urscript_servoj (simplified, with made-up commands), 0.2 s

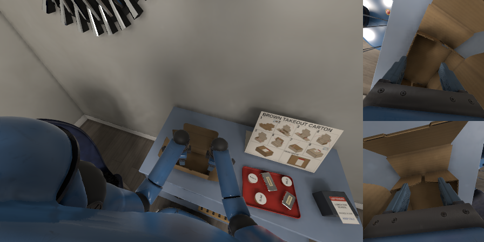R joints -26 11 87 0 -98 -65, 462 -30 882, 1 0 -100, -100 -2 -1, 65. L joints -12 -1 109 0 -105 -60, 426 139 925, 5 -1 -100, 95 31 5, 74. Torso joints 782. Base. Head 20 52. Camera 98 26 1701, 58 21 -79, 34 -94 0
right: servoj([-0.4525, 0.1906, 1.5221, -0.0035, -1.7054, -1.1397])
right: rq_move(78)
left: servoj([-0.2159, -0.0175, 1.9096, 0.0033, -1.8387, -1.0405])
left: rq_move(53)
set_torso([0.782])
set_base([0.000, 0.000, 0.0000])
set_head([0.3519, 0.9084])

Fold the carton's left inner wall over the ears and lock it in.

right: servoj([-0.4500, 0.1919, 1.4966, 0.0015, -1.6887, -1.1413])
right: rq_move(76)
left: servoj([-0.1223, -0.0363, 1.9580, -0.0004, -1.8361, -0.9770])
left: rq_move(69)
set_base([0.000, 0.000, -0.0002])
set_head([0.3529, 0.9084])
